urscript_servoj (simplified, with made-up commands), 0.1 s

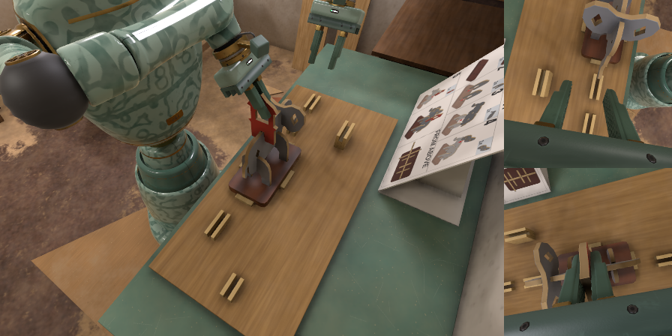R joints 118 9 -94 109 -136 101 61, 470 44 248, 52 9 -85, 16 -99 0, 9. L joints 121 71 -103 111 -86 85 -68, 460 263 240, 9 -49 -87, -99 -17 -1, 40. Torso joints 290. Camera 771 -308 681, -42 41 -81, 75 66 -5
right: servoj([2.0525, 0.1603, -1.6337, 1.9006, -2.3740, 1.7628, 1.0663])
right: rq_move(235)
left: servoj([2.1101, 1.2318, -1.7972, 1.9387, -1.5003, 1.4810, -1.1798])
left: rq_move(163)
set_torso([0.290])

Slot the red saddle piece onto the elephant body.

right: servoj([2.0332, 0.1585, -1.6493, 1.9112, -2.3959, 1.7529, 1.0866])
right: rq_move(254)
